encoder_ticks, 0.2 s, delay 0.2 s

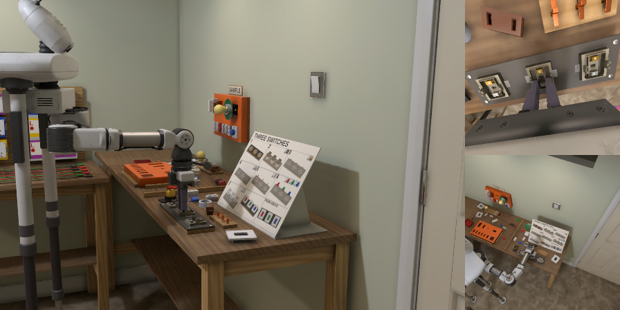R joints 86 97 -90 107 -85 88 3, 653 -259 896, 1 -2 -100, 33 -94 3, 14. Torso joints 609. Base. Camera 688 -1881 1348, 8 98 -17, 100 -8 1
3021,3149,1020,3270,1079,3045,2078,14,609,0,0,2048

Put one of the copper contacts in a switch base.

2924,3165,1032,3075,1106,3079,1983,14,609,0,0,2048
